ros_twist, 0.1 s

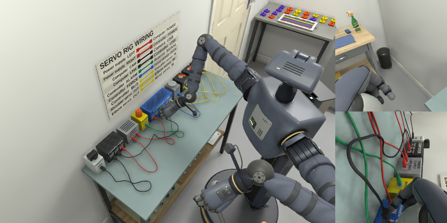R 461 -415 46, 43 -55 -72, 80 60 2, 4, tips 15 34 124, 15 61 126, 6 45 62, -10 43 55, -22 42 51. L 500 261 382, 22 -41 -88, -91 -42 -3, 9, tips 16 -30 124, 15 -64 125, 6 -43 74, -10 -40 66, -22 -39 59. Base. Camera 704 581 1172, -18 -66 -73, -96 27 0

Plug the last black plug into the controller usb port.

right_twist: {linear: {x: 0.019, y: -0.018, z: -0.003}, angular: {x: 0.07, y: -0.06, z: 0.07}}
right_gripper: {position: 0.000}
right_thumb: {thumb_x: 0.000, thumb_y: 0.000, thumb_z: 0.000}
right_index: {index_x: 0.000, index_y: 0.000, index_z: 0.000}
right_middle: {middle_x: 0.000, middle_y: 0.000, middle_z: 0.000}
right_ring: {ring_x: 0.000, ring_y: 0.000, ring_z: 0.000}
right_little: {little_x: 0.000, little_y: 0.000, little_z: 0.000}
left_twist: {linear: {x: 0.000, y: 0.000, z: 0.000}, angular: {x: 0.00, y: 0.00, z: 0.00}}
left_gripper: {position: 0.009}
left_thumb: {thumb_x: 0.000, thumb_y: 0.000, thumb_z: 0.000}
left_index: {index_x: 0.000, index_y: 0.000, index_z: 0.000}
left_middle: {middle_x: 0.000, middle_y: 0.000, middle_z: 0.000}
left_ring: {ring_x: 0.000, ring_y: 0.000, ring_z: 0.000}
left_little: {little_x: 0.000, little_y: 0.000, little_z: 0.000}
cmd_vel: {linear: {x: 0.000, y: 0.000}, angular: {z: 0.00}}
